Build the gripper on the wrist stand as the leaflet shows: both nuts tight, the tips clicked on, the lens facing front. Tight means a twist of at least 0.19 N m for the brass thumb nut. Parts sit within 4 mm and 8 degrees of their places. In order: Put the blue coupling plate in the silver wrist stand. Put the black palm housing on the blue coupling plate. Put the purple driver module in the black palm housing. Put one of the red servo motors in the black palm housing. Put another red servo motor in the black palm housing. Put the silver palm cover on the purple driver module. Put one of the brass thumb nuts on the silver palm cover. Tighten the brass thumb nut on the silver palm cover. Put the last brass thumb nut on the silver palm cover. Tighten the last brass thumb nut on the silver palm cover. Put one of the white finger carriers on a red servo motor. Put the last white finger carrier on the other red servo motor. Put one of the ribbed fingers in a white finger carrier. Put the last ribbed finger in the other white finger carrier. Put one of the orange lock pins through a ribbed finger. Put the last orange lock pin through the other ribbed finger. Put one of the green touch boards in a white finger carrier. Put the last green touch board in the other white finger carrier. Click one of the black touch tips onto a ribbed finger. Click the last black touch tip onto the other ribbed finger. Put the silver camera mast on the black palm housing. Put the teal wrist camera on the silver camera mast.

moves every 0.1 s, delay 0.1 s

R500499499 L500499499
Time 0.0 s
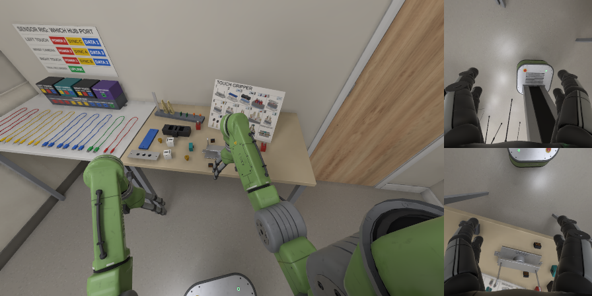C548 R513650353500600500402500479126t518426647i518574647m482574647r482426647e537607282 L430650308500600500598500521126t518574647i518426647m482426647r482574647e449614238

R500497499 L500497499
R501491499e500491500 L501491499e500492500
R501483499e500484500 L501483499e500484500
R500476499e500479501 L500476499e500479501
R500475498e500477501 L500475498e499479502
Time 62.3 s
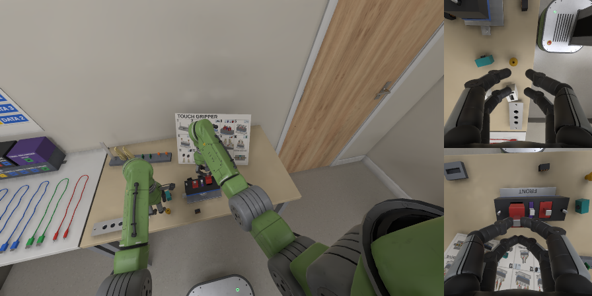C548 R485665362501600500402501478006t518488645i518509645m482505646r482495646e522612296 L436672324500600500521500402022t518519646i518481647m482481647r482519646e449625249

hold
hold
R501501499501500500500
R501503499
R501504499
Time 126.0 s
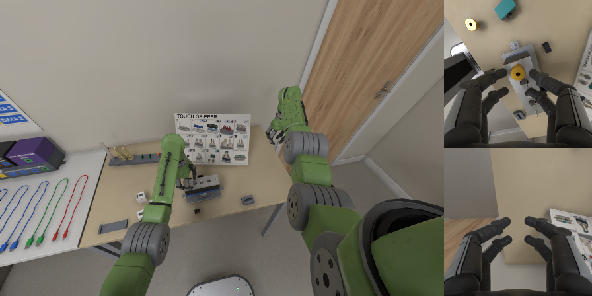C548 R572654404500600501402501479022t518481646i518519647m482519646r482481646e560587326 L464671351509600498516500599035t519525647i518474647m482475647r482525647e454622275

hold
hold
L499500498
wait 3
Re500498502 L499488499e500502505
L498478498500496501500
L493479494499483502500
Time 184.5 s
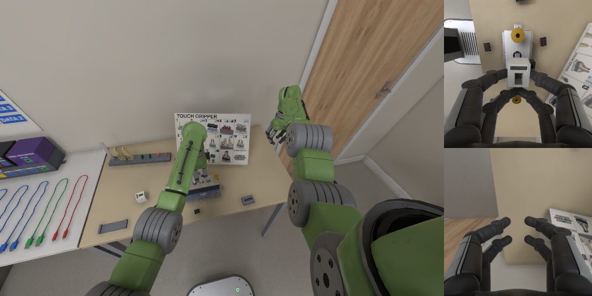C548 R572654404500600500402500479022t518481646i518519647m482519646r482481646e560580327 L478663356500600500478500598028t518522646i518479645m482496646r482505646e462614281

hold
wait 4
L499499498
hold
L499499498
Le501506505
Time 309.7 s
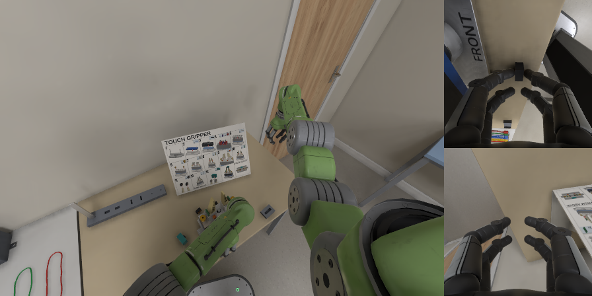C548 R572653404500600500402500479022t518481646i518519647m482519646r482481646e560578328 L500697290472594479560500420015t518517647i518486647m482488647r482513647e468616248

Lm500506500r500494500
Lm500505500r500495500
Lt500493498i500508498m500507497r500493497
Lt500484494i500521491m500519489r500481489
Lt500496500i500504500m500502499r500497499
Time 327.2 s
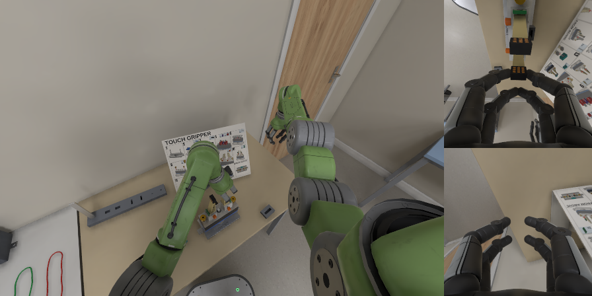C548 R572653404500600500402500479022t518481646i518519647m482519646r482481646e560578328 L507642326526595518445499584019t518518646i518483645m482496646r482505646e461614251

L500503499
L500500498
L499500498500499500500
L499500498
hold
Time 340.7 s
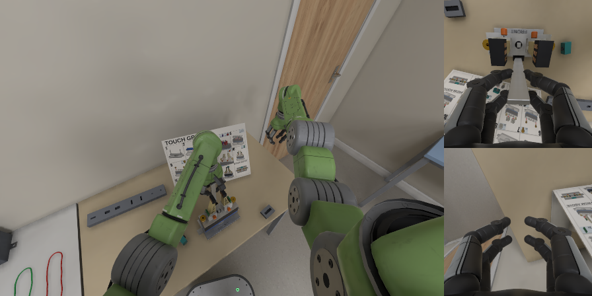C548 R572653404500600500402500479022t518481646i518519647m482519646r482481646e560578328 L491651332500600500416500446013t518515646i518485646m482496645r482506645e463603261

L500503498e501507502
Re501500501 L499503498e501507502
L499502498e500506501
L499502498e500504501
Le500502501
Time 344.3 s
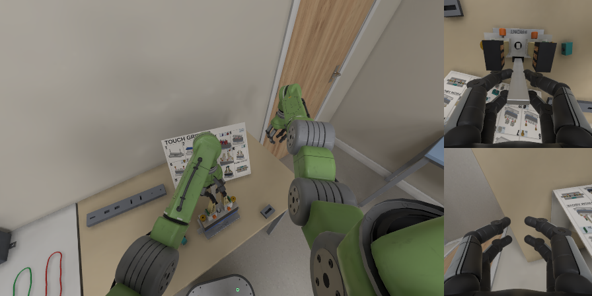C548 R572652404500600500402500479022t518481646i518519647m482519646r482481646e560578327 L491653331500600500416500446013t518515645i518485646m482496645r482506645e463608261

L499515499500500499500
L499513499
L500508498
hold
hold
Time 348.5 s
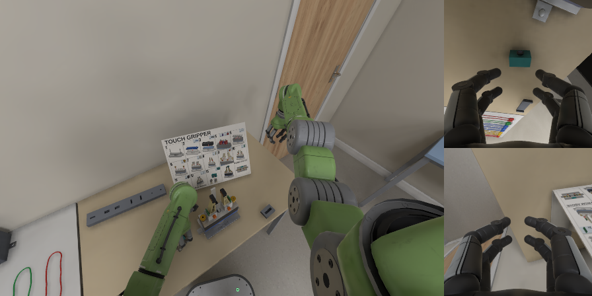C548 R572652404500600500402500479022t518481646i518519647m482519646r482481646e560578328 L456685295476594475574500432056t518536646i518464646m482464646r482536646e453621236

hold
L500501499t500497500i500503500m500503500r500497500
L501508498i500505500m500505500r500495500
L502517497t500490498i500515497m500515497r500485497
L501520498t500498500i500503500m500503500r500497500
L500518498t500499501i500500501m500500501r500500501
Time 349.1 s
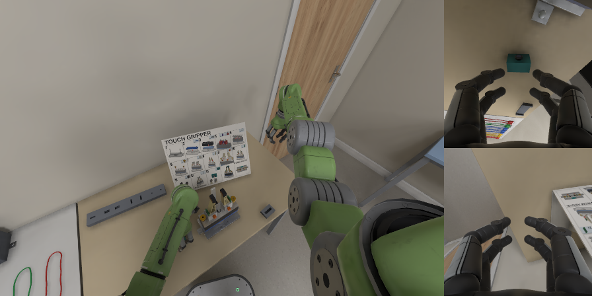C548 R572652404500600500402500479022t518481646i518519647m482519646r482481646e560578328 L457690295476594475573500432040t518529645i518473645m482473645r482526645e453622236

L499512499t500497501i500502501m500502501r500498501
L499507498i500499500
Lt500495500i500499500m500505500r500495500
Lt500501500m500505500r500495500
Lm500504500r500496500
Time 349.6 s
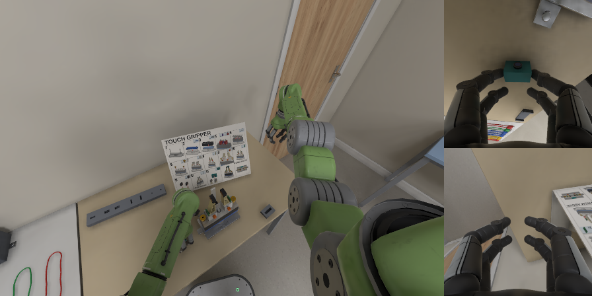C548 R572652404500600500402500479022t518481646i518519647m482519646r482481646e560578328 L457695295477594475573500432040t518527647i518470646m482476646r482524646e453625236

Lm500505500r500495500
Lm500505500r500495500
Lm500504500r500495500
Lm500505500r500495500
Lm500505500r500495500
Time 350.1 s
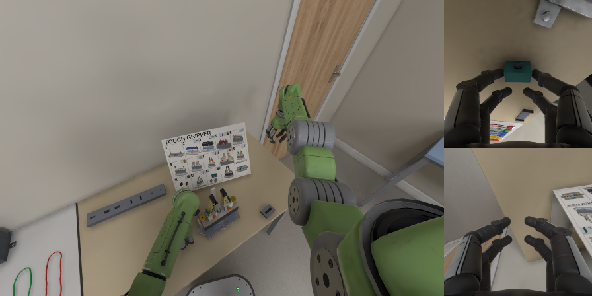C548 R572652404500600500402500479022t518481646i518519647m482519646r482481646e560578328 L457695295477594475573500432042t518529647i518470646m482483646r482517646e453625236

Lm500505500r500495500
Lm500505500r500495500
Lm500505500r500495500
Lm500505500r500495500
Lm500505500r500495500
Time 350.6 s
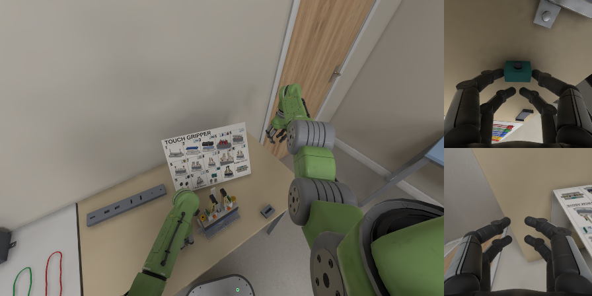C548 R572652404500600500402500479022t518481646i518519647m482519646r482481646e560578328 L457695295477594475573500432042t518529647i518470646m482490647r482509647e453625236

Lm500505500r500495500
Lt500495499i500507499m500506497r500494497
Lt500485496i500520494m500518490r500482490
Lt500499500i500499500m500503500r500498500
Lt500492498i500511498m500512495r500488495
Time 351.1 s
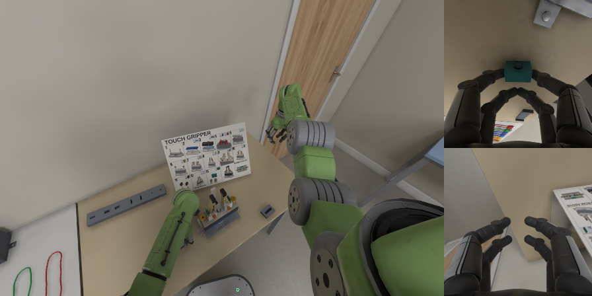C548 R572652404500600500402500479022t518481646i518519647m482519646r482481646e560578328 L457695295477594475573500432037t518526646i518473646m482494646r482505646e453625236

Lt500484495i500524493m500523487r500476487
Lt500477491i500533487m500531479r500468479
hold
L500499499t500477491i500532487m500531480
L500494499r500469480
L499489499
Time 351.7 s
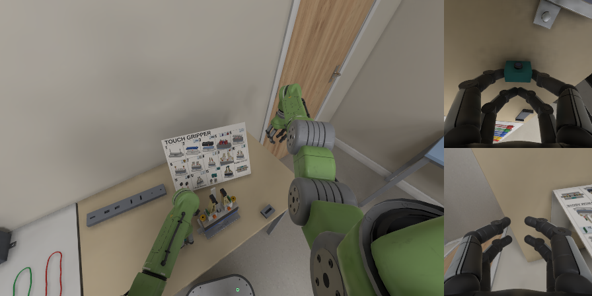C548 R572652404500600500402500479022t518481646i518519647m482519646r482481646e560578328 L457694295477594475573500432035t518525646i518474646m482495646r482505646e453625236

L499487499
L499488499
L499492499
hold
hold
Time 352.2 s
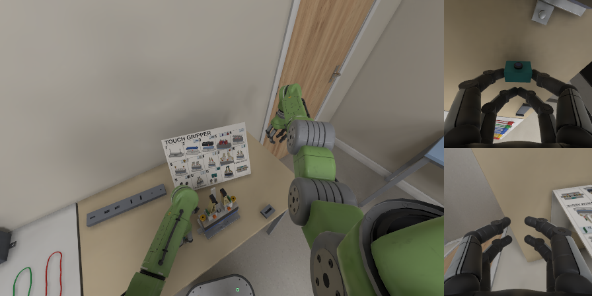C548 R572652404500600500402500479022t518481646i518519647m482519646r482481646e560578328 L457689295477594475573500432035t518525646i518474646m482495646r482505646e453622236

L500500499
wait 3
L500500499
hold
hold
L500489503501504498500
L501477508501510497500
L502466516503519495500
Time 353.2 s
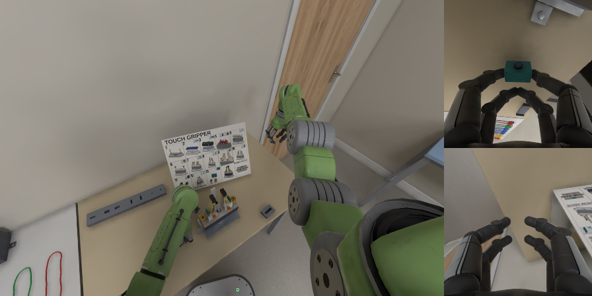C548 R572652404500600500402500479022t518481646i518519647m482519646r482481646e560578328 L457688296477594476572500430035t518525646i518474646m482495646r482505646e453622236

L503459523504526493500
L504456526504530493500
L504456527505531495500
L505458527505532497500
Re500500500 L506459526505532498500e504499515
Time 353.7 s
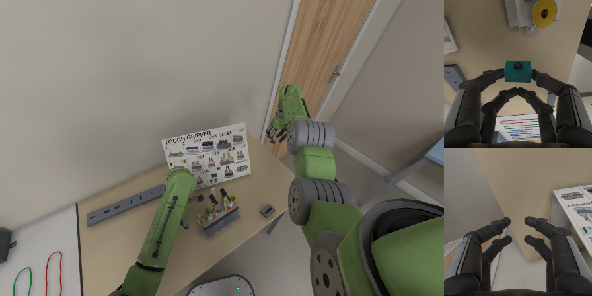C548 R572652404500600500402500479022t518481646i518519647m482519646r482481646e560578328 L459666309480598494532500405035t518525646i518474646m482495646r482505646e453617239

L510461525505532499500e505499516
Re500500501 L514462524505533501500e506498518
L519465522504534503500e509497518
Re500500500 L525468520504534504500e511498520
L533472518503534506500e514496520
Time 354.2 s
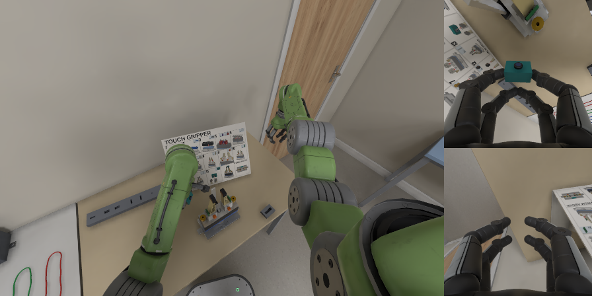C548 R572652404500600500402500479022t518481646i518519647m482519646r482481646e560578328 L466645324483597514470508405035t518525646i518474646m482495646r482505646e457616247

L539476516502534507500e517493519
L538482512501530508500e517493515
L533487509501525507500e516495512
L524495506501518505500e511499507
L514502503501511503500
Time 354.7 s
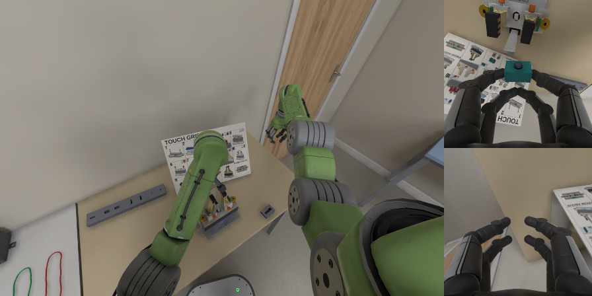C548 R572652404500600500402500479022t518481646i518519647m482519646r482481646e560578327 L485634332482594527422503438035t518525646i518474646m482495646r482505646e465612256

L505503500501505501500
L500500499
hold
hold
L503501493e499494496
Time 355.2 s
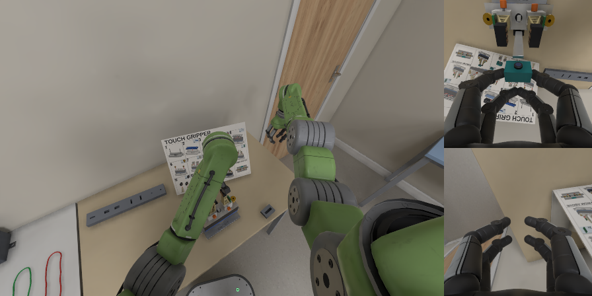C548 R572652404500600500402500479022t518481646i518519647m482519646r482481646e560578328 L490635334482594530416501446035t518525646i518474646m482495646r482505646e467613256

L507503489e498494493
L505503490e499498496
L501504495e500502500
L499503498e500501502
L499503499
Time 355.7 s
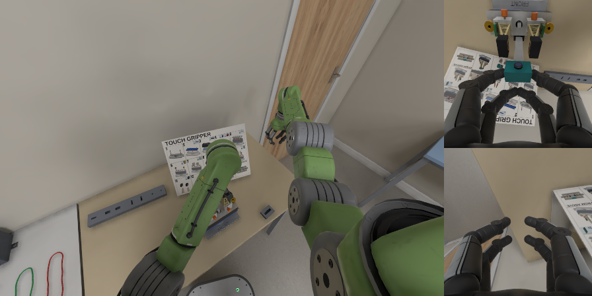C548 R572654404500600500402500479022t518481646i518519647m482519646r482481646e560579328 L492638331482594530416501446035t518525646i518474646m482495646r482505646e466614254

hold
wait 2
L499499498
hold
hold
L498499499
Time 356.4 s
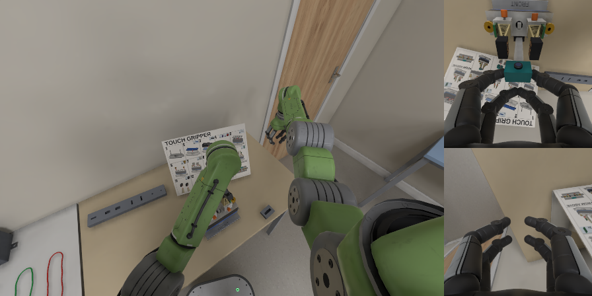C548 R572654404500600500402500479022t518481646i518519647m482519646r482481646e560579328 L492639331482594530416501446035t518525646i518474646m482495646r482505646e466615253

hold
hold
L499499498
hold
hold
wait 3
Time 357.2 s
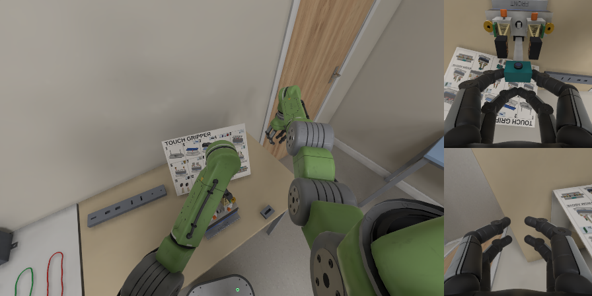C548 R572654404500600500402500479022t518481646i518519647m482519646r482481646e560579328 L491639331482594530416501446035t518525646i518474646m482495646r482505646e466615253

L499503498
L499507498t501478492i499533486
L500508498
L500507498
hold
L499501499
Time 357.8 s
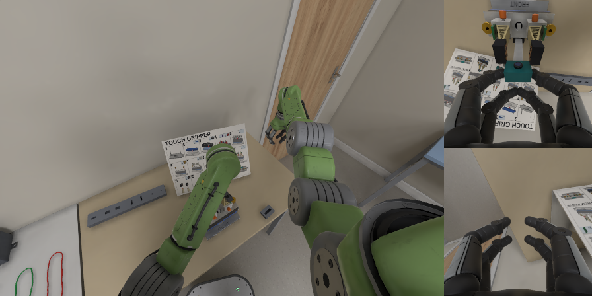C548 R572654404500600500402500479022t518481646i518519647m482519646r482481646e560579328 L491642331482594530416501446035t519525646i518474646m482495646r482505646e466617253

L499500499
hold
Lt500483495i500525491m500524487r500475486
Lt500494499i500509498m500509496r500491496
Lt500501500i500499500m500499500r500501500
Lt500501500r500501500
Lt500501500i500499500m500499500r500501500
Lt500502500i500498500m500499500r500502500
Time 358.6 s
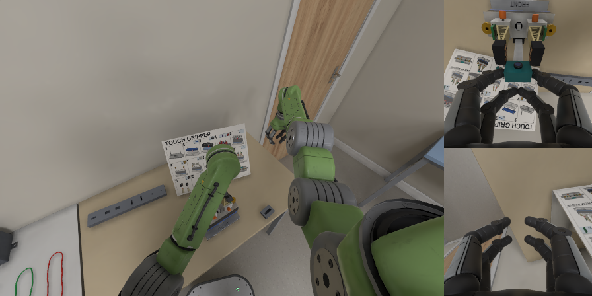C548 R572654404500600500402500479022t518481646i518519647m482519646r482481646e560579328 L491643331482594530416501446040t519528646i518472646m482493647r482507647e466617253

Lt500506500i500495500m500494500r500506500
Lt500512500i500489500m500482500r500517500
Lm500476500r500523500
Lt500504500i500495500m500480500r500520500
Lt499499500i500501500
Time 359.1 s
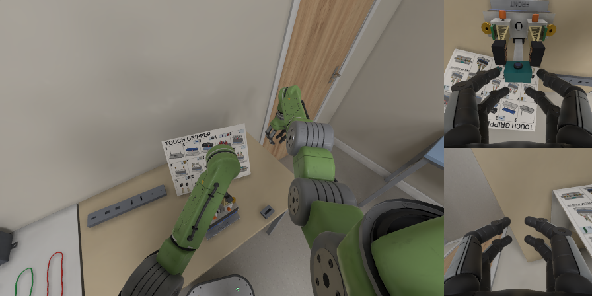C548 R572654404500600500402500479022t518481646i518519647m482519646r482481646e560579328 L491643331482594530416501446061t519539646i518462646m482474647r482525647e466617253

Lt499497500i500503500
Lt500496500i500504500
hold
Lt500498500
hold
hold
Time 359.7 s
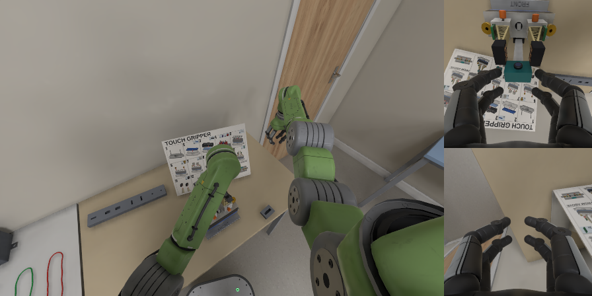C548 R572654404500600500402500479022t518481646i518519647m482519646r482481646e560579328 L491643331482594530416501446053t518535647i518465646m482466647r482533647e466617253

L499489498
L495479499499500499500
L480480500497500498500
L462487501495499497500
L452498501493499496500
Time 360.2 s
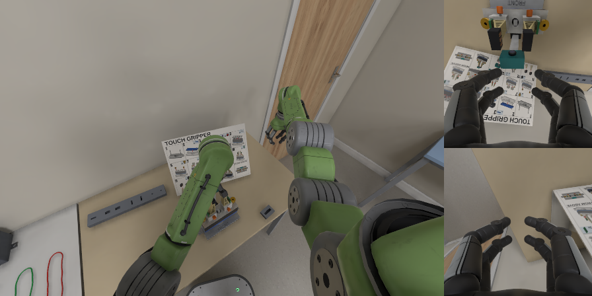C548 R572654404500600500402500479022t518481646i518519647m482519646r482481646e559579328 L486636331484595527416501446053t518535647i518465646m482466647r482533647e464613253

L449508502492500495500
L449514502493500496500
L450516502493500496500
L451517502493500496500e485506509
Re500501501 L452518502493500496500e485506512
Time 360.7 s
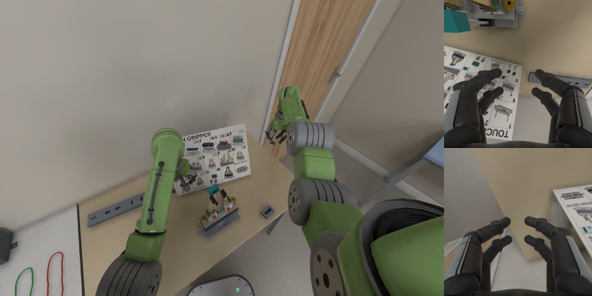C548 R572654404500600500402500479022t518481646i518519647m482519646r482481646e560579328 L459642333493599513416501446053t518535647i518465646m482466647r482533647e455612254

Re500499501 L454518501493500497500e486504512
L458515501494500497500e486499510
L466513500496499498500e488498509
L474511500497499499500
L483511500498500499500
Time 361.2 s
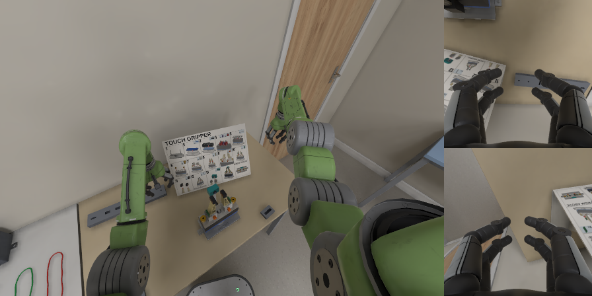C548 R572654404500600500402500479022t518481646i518519647m482519646r482481646e560579328 L438651333499600502416500445053t518535647i518465646m482466647r482533647e448612259

L489511499499500499500e496502504
Re500500502 L494507499e498499501
hold
hold
hold
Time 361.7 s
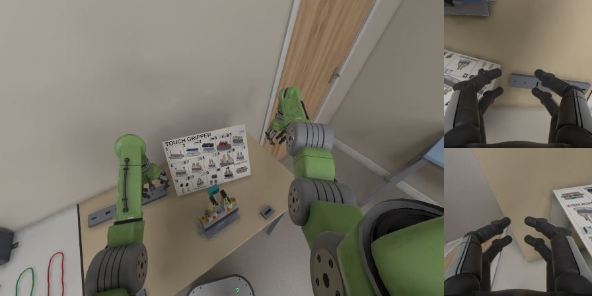C548 R572655404500600500402500479022t518481646i518519647m482519646r482481646e560580328 L434655334500600500416500445053t518535647i518465646m482466647r482533647e446613260

hold
hold
L500499499
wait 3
L504491495
L511484490501500500500t500497500i500503500m500503500r500497500
L525488480503500500500t500495500i500505500m500505500r500494500e509502480
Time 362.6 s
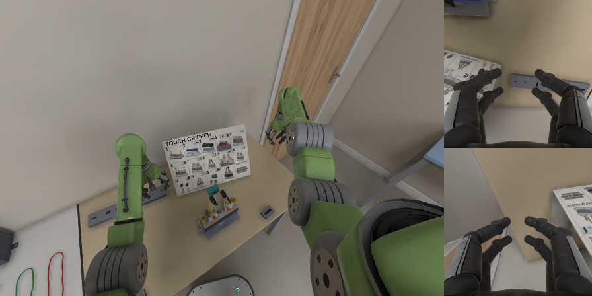C548 R572655404500600500402500479022t518481646i518519647m482519646r482481646e560580328 L435654333500600500416500445053t518535647i518465646m482466647r482533647e446613259

Re500501501 L538496471505500500500t500495500i500505500m500505500e512513468
Re500499501 L543501466505500500500t500495500i500505500m500505500r500494500e511518464
Re500498501 L545503465505500499500t500495500i500505500m500506500r500494500e509516464
L545505465505501499500t500495500i500505500m500505500r500494500
L544506466504501499500t500495500i500505500m500505500r500494500
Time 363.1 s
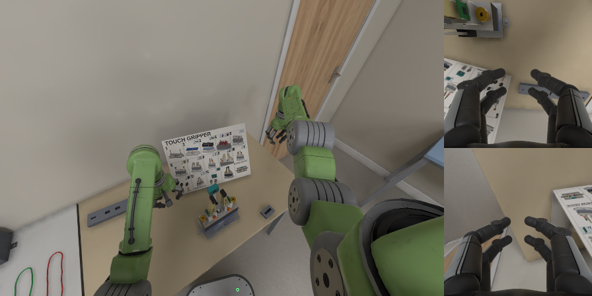C548 R572654404500600500402500479022t518481646i518519647m482519646r482481646e560578328 L454650320499600510416505445039t518527647i518472646m482473647r482526647e451617242

L544506467504500499500t500495500i500505500m500506500r500494500
L545506467505500499500t500495500i500505500m500506500r500494500
L548508471505500500500t500495500i500505500m500506500r500494500
L550512477504500501500t500495500i500505500m500506500r500494500
L551517488504500503500t500495500i500505500m500506500r500494499
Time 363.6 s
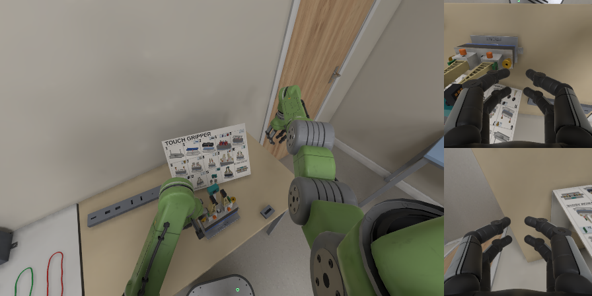C548 R572654404500600500402500479022t518481646i518519647m482519646r482481646e560578328 L479653303499598520416510446023t518519647i518480646m482481647r482517647e449621226

L551521498504500505500t500495500i500505500m500506500r500494499
L550525506503500506500t500495500i500505500m500506500r500494500
L547526511503500507500t500495500i500505500m500506500r500495500
L542523512503500506500t500495500i500505500m500506500r500495500
L535519511503500505500t500495500i500505500m500506500r500496500
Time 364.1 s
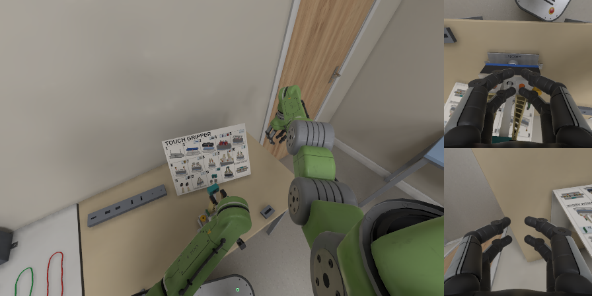C548 R572654404500600500402500479022t518481646i518519647m482519646r482481646e560579328 L505665303488596526416504446008t518511647i518487647m482490647r482508647e458624236

L522514511502500503500t500495500i500505500
L510508510502500501500i500505500
L502503506t500499500i500501500m500504499r500497499
L500501502501500500500t500494497i500510496m500512495r500488495
Lt500487493i500519490m500521488r500478489
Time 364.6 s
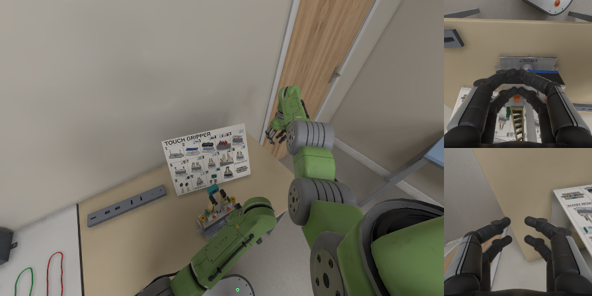C548 R572654404500600500402500479022t518481646i518519647m482519646r482481646e559579328 L515672309481594529416500446000t518506647i518492647m482493648r482507648e467625243

Lt500485492i500522488m500524486r500476486
L499499499t500492496i500511494m500514493r500486493
L497498502t500498499i500503498m500505497r500495497
L496498506
L496498506t500498499m500505497r500495497
